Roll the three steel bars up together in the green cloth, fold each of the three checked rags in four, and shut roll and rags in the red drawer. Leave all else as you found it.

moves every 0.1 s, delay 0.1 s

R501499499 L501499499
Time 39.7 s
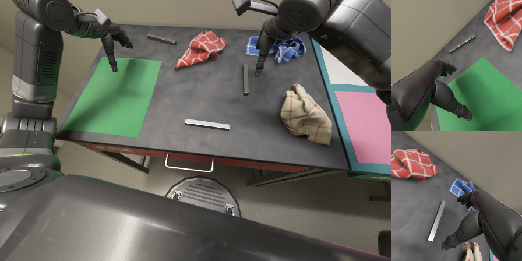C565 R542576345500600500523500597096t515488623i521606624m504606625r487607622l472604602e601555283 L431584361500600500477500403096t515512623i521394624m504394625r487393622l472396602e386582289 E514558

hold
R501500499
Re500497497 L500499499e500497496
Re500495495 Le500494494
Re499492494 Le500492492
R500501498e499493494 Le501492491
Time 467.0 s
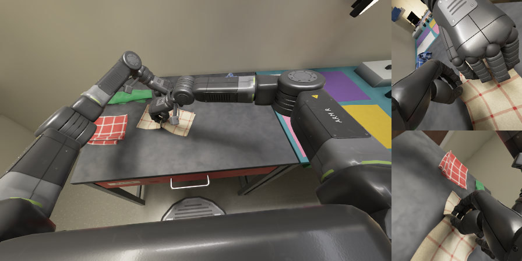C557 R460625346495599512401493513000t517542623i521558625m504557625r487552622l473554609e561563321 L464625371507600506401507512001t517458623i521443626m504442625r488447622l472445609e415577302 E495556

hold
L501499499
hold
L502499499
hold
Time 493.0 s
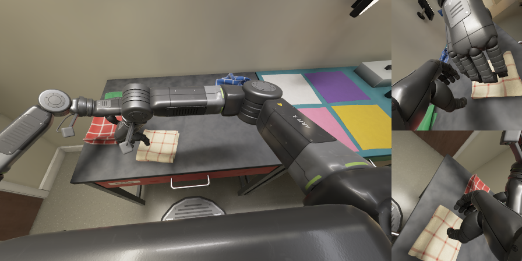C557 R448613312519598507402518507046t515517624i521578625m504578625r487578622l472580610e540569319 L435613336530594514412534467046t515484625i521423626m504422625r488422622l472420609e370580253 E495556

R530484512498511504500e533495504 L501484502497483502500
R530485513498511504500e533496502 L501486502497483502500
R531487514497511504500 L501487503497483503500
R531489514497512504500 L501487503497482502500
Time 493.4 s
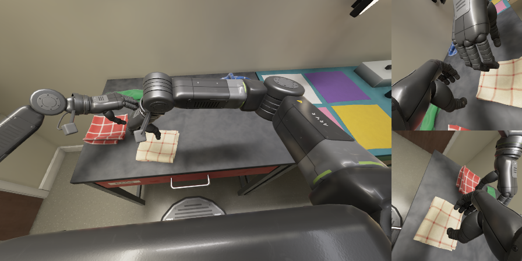C557 R458607317514599502403513521047t515516624i521578625m504578625r487578622l472580610e553567321 L435607337524596517420530448046t515484625i521423626m504422625r488422622l472420609e367574250 E495556

R532491515498513504500 L502489503497483501500
R532493515500514504500 L502490504497484499500
R534493517501515504500 L503491505496485498500
R535494518501516504500 L504491505496485497500
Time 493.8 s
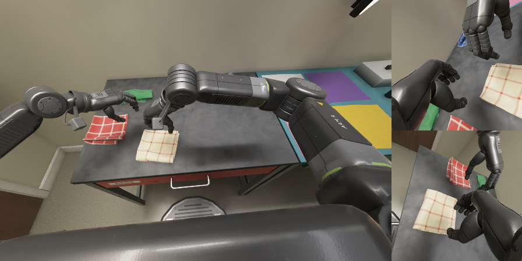C557 R469604323508600498407508537047t515516624i521578625m504578625r487578622l472580610e566568320 L434604339519597518433526430046t515484625i521423626m504422625r488422622l472420609e366572250 E495556

R536494521501517504500 L506491506496485497500
R535494523501517504500 L507491506496485496500
R536494525501517503500 L508491507496486496500
R537494527501517503500 L508492508496486496500e505503512
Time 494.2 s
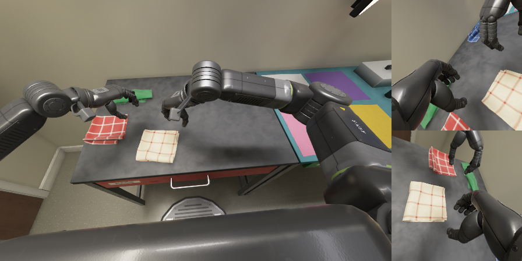C557 R482602330502600498417503556047t515516624i521578625m504578625r487578622l472580610e579569316 L436601341520597516449524417046t515484625i521423626m504422625r488422622l472420609e367572252 E495556

R538495529501518503500 L509493509496486497500
R539495531502517504500e530496486 L511493509496485497500
R539496532502517504500e528496486 L513494509496485496500
R540496534502517504500e527497485 L513494510496486496500
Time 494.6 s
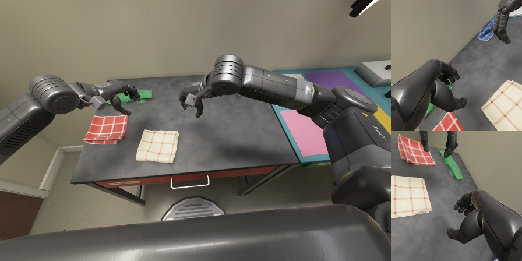C557 R495601341497600499432499573047t515516624i521578625m504578625r487578622l472580610e590568311 L439599344522596515467522408046t515484625i521423626m504422625r488422622l472420609e369575257 E495556

R541496535501517504500e523499485 L514495511496486496500
R541497536501517503500e521497486 L514495511496486497500
R539498534501516503500 L514497510496486497500
R535498531502514503500 L512497510497488497500
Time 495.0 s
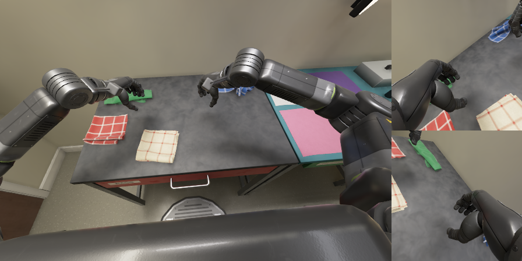C557 R510599355492600502449494586047t515516624i521578625m504578625r487578622l472580610e599567306 L444597349524596514486518403046t515484625i521423626m504422625r488422622l472420609e374579265 E495556

R528498526502512503500 L510499507497491497500
R520498519501509502500 L508498505498493498500
R511498510
hold
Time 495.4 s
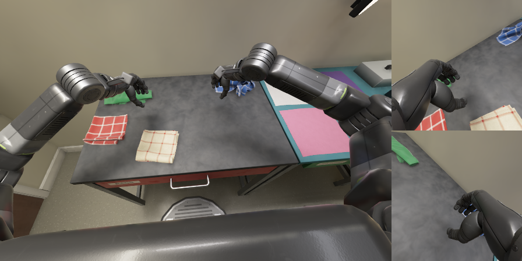C557 R520599365489599505464491593047t515516624i521578625m504578625r487578622l472580610e603567302 L447597352526596513499514401046t515484625i521423626m504422625r488422622l472420609e379581271 E495556

L500499499
hold
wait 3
R499499499 L499500499
hold
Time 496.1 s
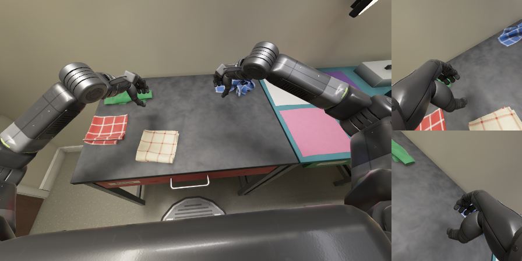C557 R522599367489599505465491593047t515516624i521578625m504578625r487578622l472580610e603567302 L448597352526596513501514401046t515484625i521423626m504422625r488422622l472420609e380581272 E495556

hold
hold
B500499500
B501492500
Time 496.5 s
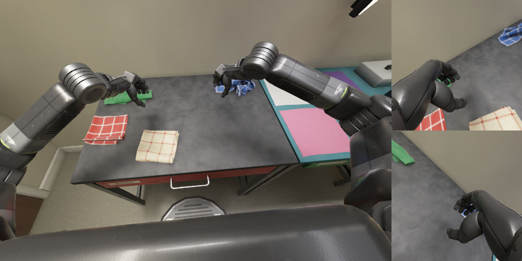C557 R521599367489599505465491593047t515516624i521578625m504578625r487578622l472580610e603567302 L448597352526596513501514401046t515484625i521423626m504422625r488422622l472420609e380581272 E495556

B504480500
B506466500
B508453500
B509444500
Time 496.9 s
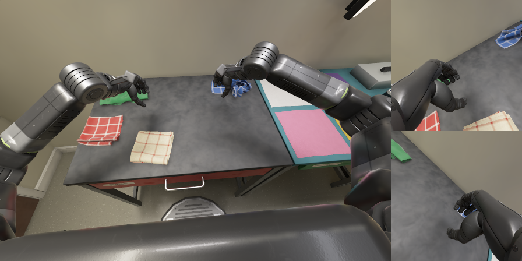C556 R523599367490599505465491593047t515516624i521578625m504578625r487578622l472580610e604567302 L449597352526596513501514401046t515484625i521423626m504422625r488422622l472420609e380582272 E495556

B510441501
B510442501
B509449501
B508458500
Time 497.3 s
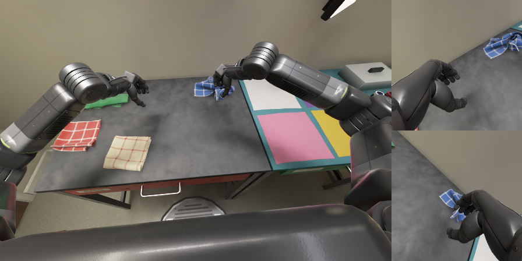C557 R521600367489599505465491593047t515516624i521578625m504578625r487578622l472580610e599567301 L447597352525596513500514401046t515484625i521423626m504422625r488422622l472420609e376581271 E495556

B505471500
B502486500
hold
hold
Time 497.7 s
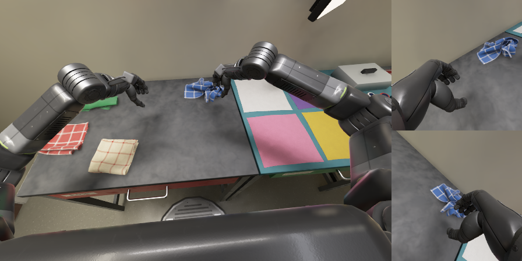C557 R520600366489599505465491593047t515516624i521578625m504578625r487578622l472580610e601567302 L446597352525596513501514401046t515484625i521423626m504422625r488422622l472420609e377581271 E495556

hold
hold
hold
hold
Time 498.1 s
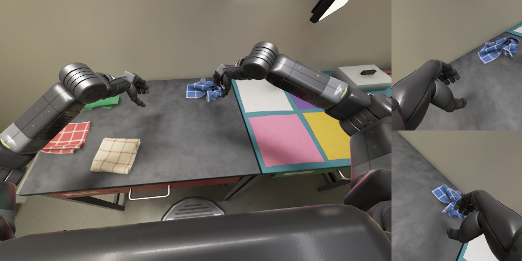C557 R522599367489599505465491593047t515516624i521578625m504578625r487578622l472580610e604567303 L448597352526596513501514401046t515484625i521423626m504422625r488422622l472420609e380581272 E495556

hold
hold
hold
hold
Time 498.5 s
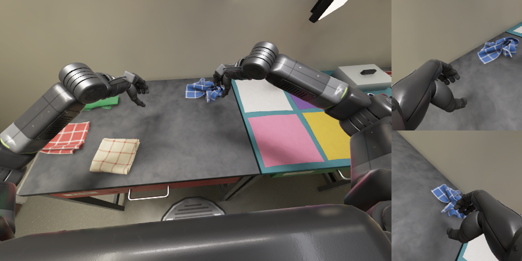C557 R521599367489599505465491593047t515516624i521578625m504578625r487578622l472580610e603567302 L448597352526596513501514401046t515484625i521423626m504422625r488422622l472420609e380581272 E495556

R500499499
R501499499 L503500502500501500500t500494500i500505500m500505500r500505500l501504500
R503499498500501502500 L509502509500502502500t500493500
R505498497499502503500 L516504518500505503500i500506500m500505500r500505500l500504500
R507498496499503505500 L524507526500507504500i500502500m500501500r500503500l500503500
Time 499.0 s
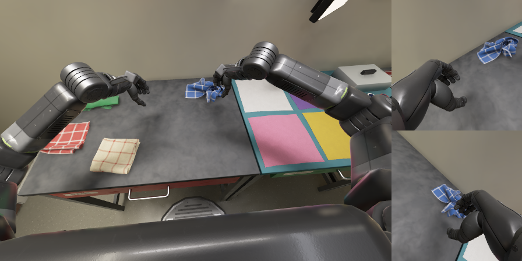C557 R522599367489599505466491594047t515516624i521578625m504578625r487578622l472580610e604567302 L449597353525596513499514401039t515480625i521426626m504426625r488425622l473423609e381582273 E495556

R509498495498503506500 L528510531500509505500i500501500m500501500r500501500l500500499
R510499494498504507500 L529512533500509506500m500501500r500501500l500502500
R509498494498504507500 L528512533500509506500l500501500
R508498493499504506500 L527513532500509505500
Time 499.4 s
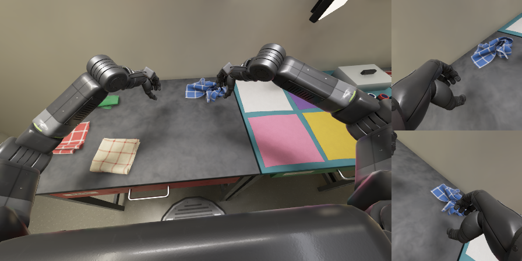C557 R524599365482598503470491595047t515516624i521578625m504578625r487578622l472580610e607567299 L458601364521597510488512401034t515477625i521429626m504428625r488428622l473425609e390583284 E495556

R507498492499504506500 L526514531500510505500
R507497492499504506500 L525515529500510505500
R506498492498504507500 L524515528500510506500
R507498492498504507500 L523516527500509506500
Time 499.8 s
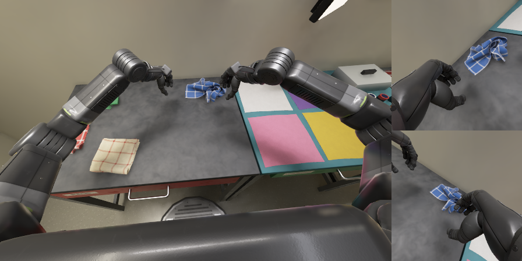C557 R527599363474596503476490597047t515516624i521578625m504578625r487578622l472580610e611568294 L467607376515599506475510404034t515477625i521429626m504428625r488428622l472426609e402582294 E495556

R507498492498504507500 L521517526500509506500
R507498491498505508500 L520517524501508505500
R506498491498506510500 L519518523501508505500
R506498490498508512500 L518518522501508505500
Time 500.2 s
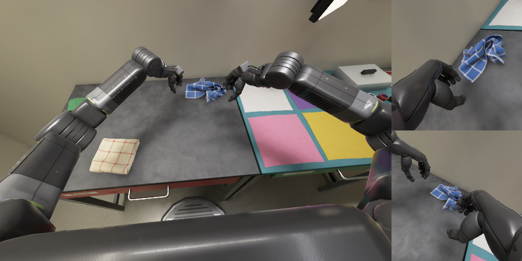C557 R529598360465594502482491598047t515516624i521578625m504578625r487578622l472580610e615568290 L475614386508600504463507407034t515477625i521429626m504428625r488428622l472426609e414580301 E495556

R506498489498509514500 L518520521501507506500
R505498488498510514500 L517522520502507506500
R505498488498509514500 L515521519502506506500
R504498488498508513500 L513521517502506505500
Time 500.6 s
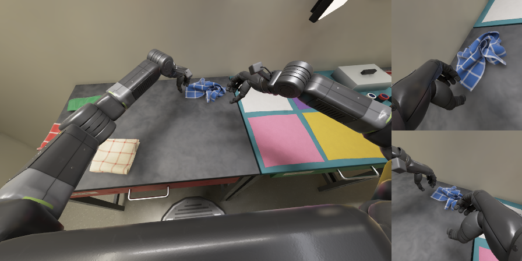C557 R531598356450586505495492600047t515516624i521578625m504578625r487578622l472580610e619568282 L482621395501600504454504412033t515477625i521429626m504428625r488428622l472426609e428577306 E495556

R504499490499507511500 L511518513502505505500
R502499491499506509500 L508515509501504504500
R501498494499504506500 L504510506501503503500
R499498496
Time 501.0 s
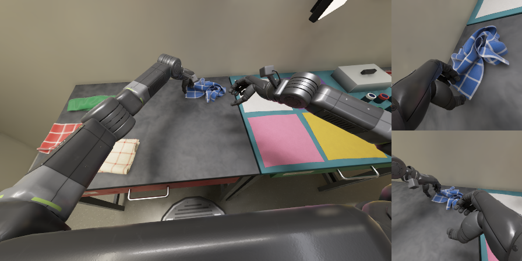C557 R532597353438578508506494600047t515516624i521578625m504578625r487578622l472580610e623568276 L486629401494600506447502415033t515477625i521429626m504428625r488428622l472426609e442574308 E495556

R499499498500501501500
hold
hold
hold
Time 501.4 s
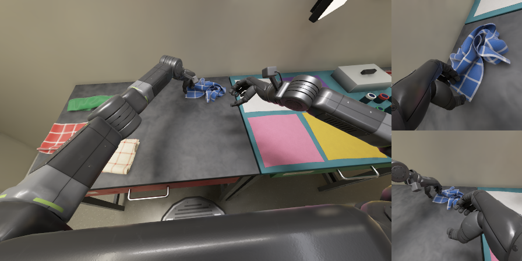C557 R532597352436576509508495600047t515516624i521578625m504578625r487578622l472580610e623568275 L487630402493600506446502416033t515477625i521429626m504428625r488428622l472426609e445573308 E495556

hold
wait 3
L499502498e500497501
L499506498e502497501
L499511499e507497501
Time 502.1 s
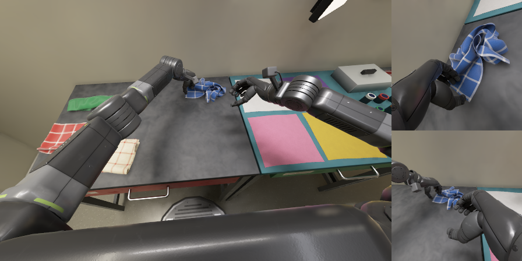C557 R532597352436576509508495600047t515516624i521578625m504578625r487578622l472580610e624568275 L487631402493600506446502416033t515477625i521429626m504428625r488428622l472426609e445573308 E495556

L500515499e512499500
L501513499e513499500
R499498499 L501508499e511499499
L499503499e506498500
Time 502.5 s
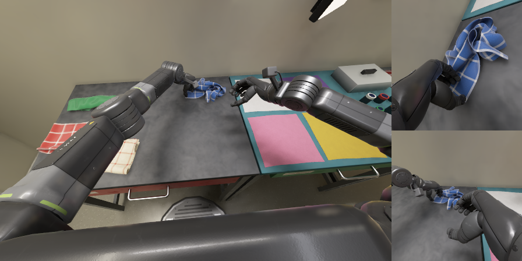C557 R532597352436576509508495600047t515516624i521578625m504578625r487578622l472580610e623568275 L487636402493600506446502416034t515478625i521429626m504428625r488428622l472426609e448572308 E495556

Le503500500
hold
Li500501500
hold
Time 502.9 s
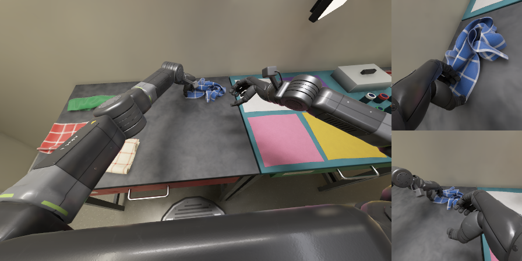C557 R532597353436576509508495600047t515516624i521578625m504578625r487578622l472580610e623568275 L487636402493600506446502416034t515478625i521429626m504428625r488428622l472426609e449572309 E495556

Lt500496499i500502499m500501499r500505500l500505500
Lt501489498i500505499m500503499r500506500l500506500
L499502498501500499500t501482496i500508498m500505499
Lt502481495i500509498m500505499
L498501498501500499500t501486496i500508498m500505499r500502500l500502500
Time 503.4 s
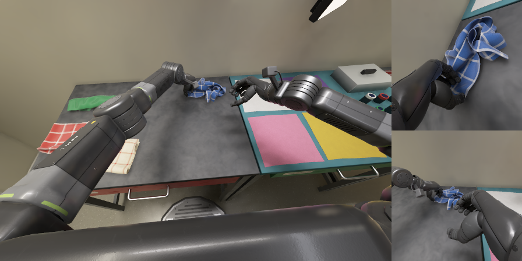C557 R532597353436576509508495600047t515516624i521578625m504578625r487578622l472580610e623568275 L487636402494600507446502416021t515469623i521433624m504431624r488434622l472432609e449572309 E495556

Lt501492497i500506499m500504499r500503500l500503500
L498499498501500499500t500496499m500503500r500503500l500503500e494499501
L499499498t500497499i499503500m500503500r500503500l500503500
Lt500496499i499504500m500503500r500503500l500503500
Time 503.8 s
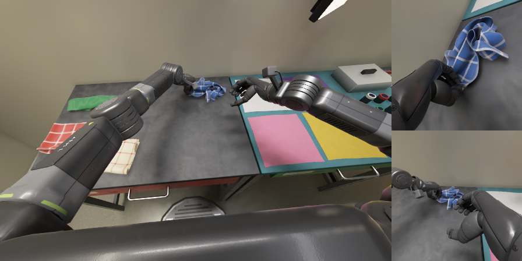C557 R532597352436576509508495600047t515516624i521578625m504578625r487578622l472580610e623568275 L487637402495600508446504416002t516456619i521441623m504437623r488437622l472435609e446573308 E495556

L499499498501500500500t500495499r500503500l500503500
Li500505499m500503500r500503500l500503500
L498500498501500500500t501493498i500506499r500503500
L498500498501500499500m500503499l500502500
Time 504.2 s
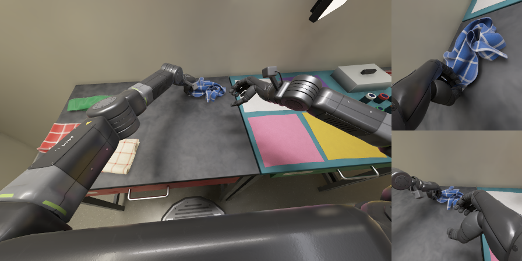C557 R532597352436576509508495600047t515516624i521578625m504578625r487578622l472580610e623568275 L487637402495599509446505416001t516457620i520441624m504439624r488440622l472438609e444573309 E495556

Lt501492497i500507498m500503499r500502500l500502500
Lt501491497i500507498m500503499r500502500l500502500
hold
L499500497501500499500i500508498m500503500r500502500
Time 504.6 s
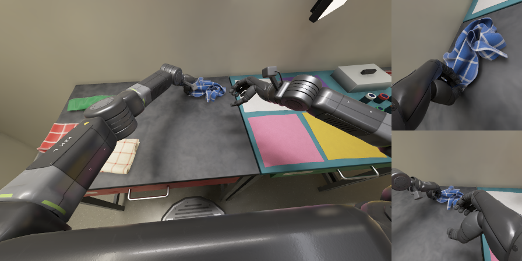C557 R532597353436576509508495600047t515516624i521578625m504578625r487578622l472580610e624568275 L487637402496599510446506416001t516457621i521442624m504440624r488442622l472441609e443573308 E495556

Li500508497m500504499l501501500
L498501498t501490496i500509497
Lm500504499r500502499l500502500
hold
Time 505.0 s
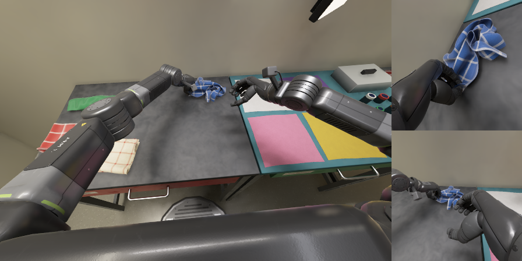C557 R532597353436576509508495600047t515516624i521578625m504578625r487578622l472580610e624568275 L487637401497599511446507416000t517457621i521442625m504441624r488444622l473442609e441574308 E495556

hold
Lt500489496r500501500
hold
Li499510497m500504498
Lr500501500l500501500
hold
Lt501488495
Lr500501500
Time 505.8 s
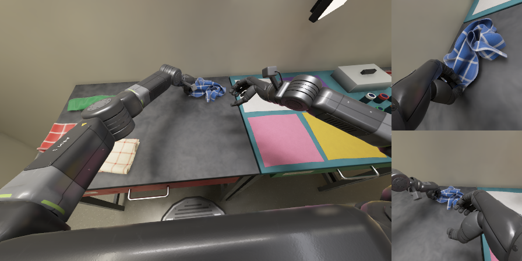C557 R532597353436576509508495600047t515516624i521578625m504578625r487578622l472580610e623568275 L487636402497599511446508416000t516457622i521442625m504442625r487445622l472444609e441574308 E495556

L499500498t501489496
L499497498t500490497i500509497
L499492497t500491497m500504499
L499486495r500501500
L499480494r500502500l501501500e484490502
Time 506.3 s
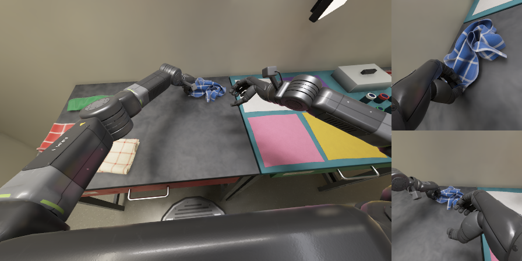C557 R532597352436576509508495600047t515516624i521578625m504578625r487578622l472580610e623568275 L487635401497599511446507416000t517457622i522441625m504442625r487446622l472444609e439574308 E495556

L500478493
L500477494t500492497i499509497
L500479493
L500479494
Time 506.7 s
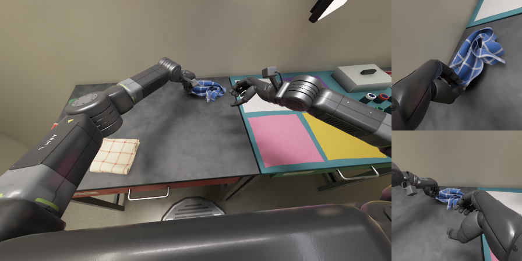C557 R532597352436576509508495600047t515516624i521578625m504578625r487578622l472580610e624568275 L487628399496599511446507416000t517457622i521441625m504442625r487447622l473445609e433571309 E495556

L500483495
L499488496
L499493497
hold
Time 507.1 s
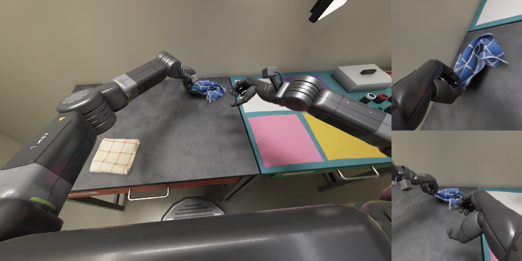C557 R532597352436576509508495600047t515516624i521578625m504578625r487578622l472580610e624568275 L487623397496599511446507416000t517457622i521441626m504442625r487447622l473445609e430568309 E495556

hold
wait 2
L499492498500498499500
L499485495501496498500
L499476493502494497500
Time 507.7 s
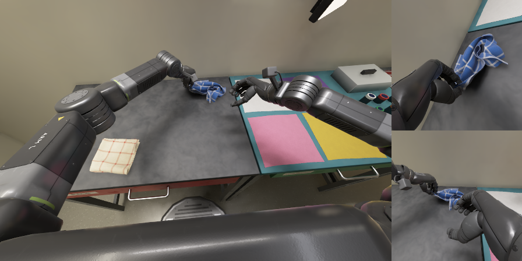C557 R532597352436576509508495600047t515516624i521578625m504578625r487578622l472580610e624568275 L487622397497599511447507416000t517457622i521441626m504442625r487447622l473445609e429568309 E495556

L499472490502492496500
L499469490502491496500e484487500
L499468489501491496500
L499468489501492496500
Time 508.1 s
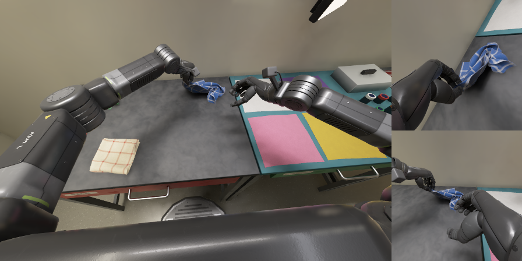C557 R532597352436576509508495600047t515516624i521578625m504578625r487578622l472580610e624568275 L487612395500599513455512411000t517457622i521441626m504442625r487447622l473445609e423565309 E495556

L498469489501492496500
L498468490502491496500
L498469490502491496500
L499469489502491496500
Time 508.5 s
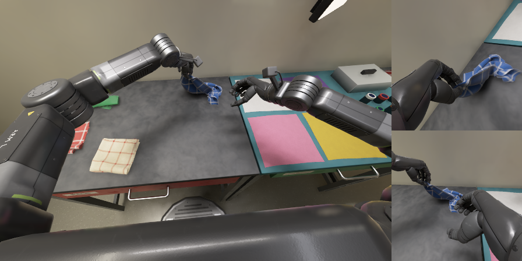C557 R532597352436576509508495600047t515516624i521578625m504578625r487578622l472580610e624568275 L487601391504599515466515407000t517457622i521441626m504442625r487447622l473445609e418560308 E495556

L499469489501492496500
L499469489501492496500e493487499
L498470489502491496500
L498469488503489496500
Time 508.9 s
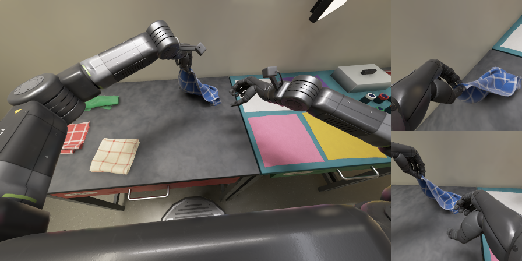C557 R532597352436576509508495600047t515516624i521578625m504578625r487578622l472580610e624568275 L487589388507598518478519404000t516457622i521441626m504442625r487447622l473445609e415557308 E495556

L498470488504488496500
L497469488505487496500
L496469487505487496500
L495469487505486496500
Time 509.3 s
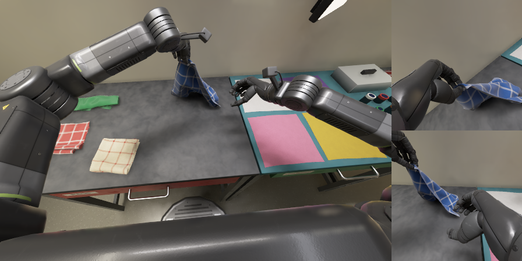C557 R532597353436576509508495600047t515516624i521578625m504578625r487578622l472580610e624568275 L487578384509597524493525403000t516457622i521441626m504442625r487447622l473445609e414553308 E495556

L494469487505486496500e501486501
L494470487505486496500e501485501
L494470487504486496500
L494471487504486496500
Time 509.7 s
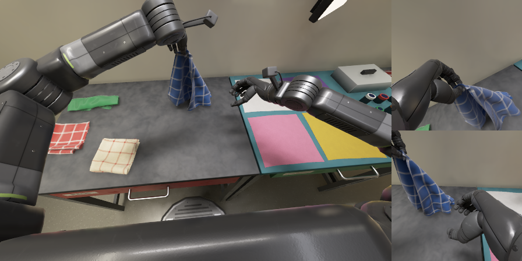C557 R532597353436576509508495600047t515516624i521578625m504578625r487578622l472580610e624568275 L485567380509594532512531406000t516457622i521441626m504442625r487447622l473445609e413548308 E495556

L494471487505486496500
L494473488505486496500
L494474489505487496500
L495475489505486496500
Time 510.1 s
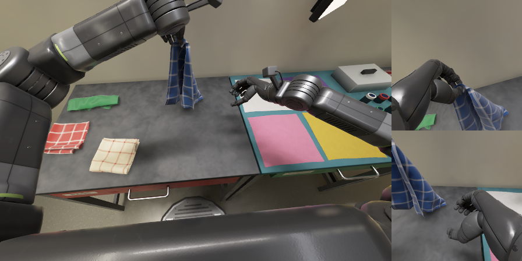C557 R532597353436576509508495600047t515516624i521578625m504578625r487578622l472580610e624568275 L483556376508591540531536412000t516457622i521441626m504442625r487447622l473445609e415544309 E495556

L495477490505486497500
L495477490504486498500e512483502
L495478491504486498500e511478501
L495479491504485498500e511472499
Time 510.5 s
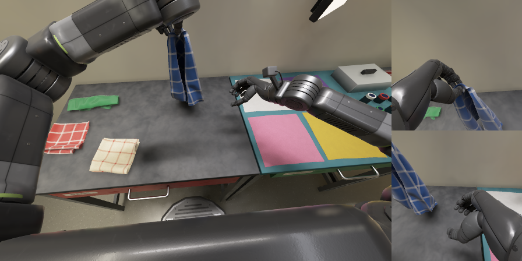C557 R532597353436576509508495600047t515516624i521578625m504578625r487578622l472580610e624568275 L482547372504589546548539421000t516457622i521441626m504442625r487447622l473445609e419540310 E495556

L496480491505485497500e511471498
L496483492504487497500e509474497
L496483493504488498500e508475496
L496488494503490499500e508481497
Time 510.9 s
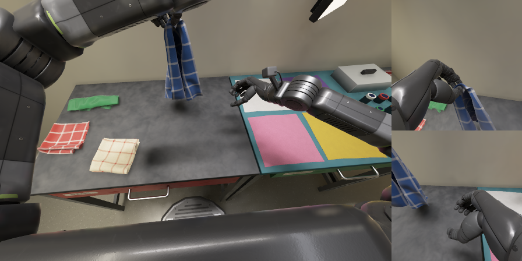C557 R532597353436576509508495600047t515516624i521578625m504578625r487578622l472580610e624568275 L480540370498586552563541434000t516457622i521441626m504442625r487447622l473445609e423529309 E495556

L497491495502493499500e506484497
L498494497501496499500
hold
hold
